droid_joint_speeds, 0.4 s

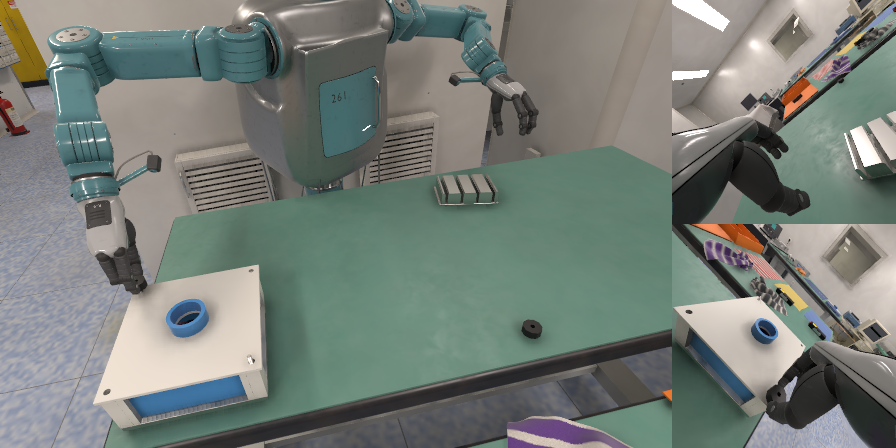R joints 89 131 -98 116 77 -37 20, 253 -618 111, 0 1 -100, 89 -46 0, 13, tips 15 27 124, 15 66 126, 6 44 68. L joints 53 79 -61 139 25 -46 60, 461 239 132, 32 -11 -94, -88 33 -34, 61, tips 15 -9 125, 21 -85 125, 4 -85 125. Torso joints 265. Base. Camera 819 -666 503, -62 53 -57, 69 72 -8

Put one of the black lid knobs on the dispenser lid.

[0.00, -0.01, -0.02, 0.00, -0.03, 0.02, -0.01, 1.00, 0.000, 0.000, 0.000, 0.000, 0.000, 0.000, 0.000, 0.000, 0.000, 0.00, 0.00, 0.00, 0.00, 0.00, 0.00, 0.00, 0.36, 0.000, 0.000, 0.000, 0.000, 0.000, 0.000, 0.000, 0.000, 0.000, 0.000, 0.000, 0.000, 0.000]
